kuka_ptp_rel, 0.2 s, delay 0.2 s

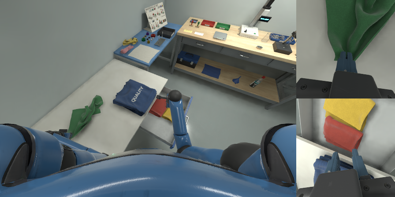R joints -10 3 119 -4 -104 101, 490 -157 946, 31 -1 -95, -95 4 -31, 30. L joints 69 -1 108 10 -91 -68, 264 581 868, 27 20 -94, 1 -98 -20, 2. Torso joints 720. Base. Head 0 57. Camera 100 0 1632, 54 0 -84, 0 -100 0

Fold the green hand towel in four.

R: PTP_REL {A1 -0.09, A2 -0.06, A3 0.14, A4 -0.06, A5 -0.05, A6 0.06}
L: PTP_REL {A1 -3.01, A2 -0.04, A3 -0.06, A4 0.08, A5 0.44, A6 0.96}
L: GRIP(0.0)
SET_base({forward 0.8, left 0.4, turn_left 1.98})
